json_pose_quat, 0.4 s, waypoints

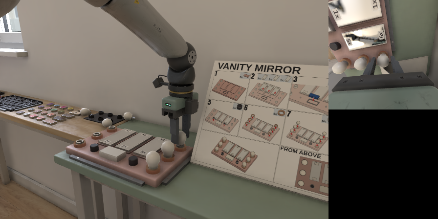R 616 233 782, 0 0 -100, 73 69 0, 42. Base. Camera 489 -390 1061, 12 95 -30, 99 -13 -1
{"arm": {"position": [0.616, 0.233, 0.782], "rotation": [0.000, -0.395, -0.919, 0.001], "gripper": 0.042}, "base": [0.000, 0.000, 0.000]}

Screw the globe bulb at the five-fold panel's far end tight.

{"arm": {"position": [0.616, 0.233, 0.781], "rotation": [0.000, -0.396, -0.918, 0.001], "gripper": 0.030}, "base": [0.000, 0.000, -0.001]}
